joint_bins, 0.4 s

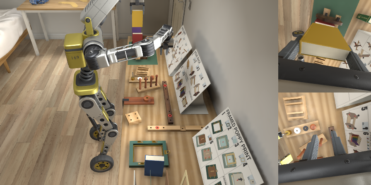R joints 101 6 -99 62 109 -75 -25, 535 41 265, 5 24 -97, 98 -18 0, 30. L joints 124 64 -112 50 96 -106 -116, 435 577 372, 0 0 -100, 99 -16 0, 94. Torso joints 448. Base. Camera 104 -1294 1068, 14 75 -65, 98 -18 0

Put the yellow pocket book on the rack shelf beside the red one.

128 128 128 128 128 128 128 69 119 144 130 151 126 140 135 187 128 128 128 128
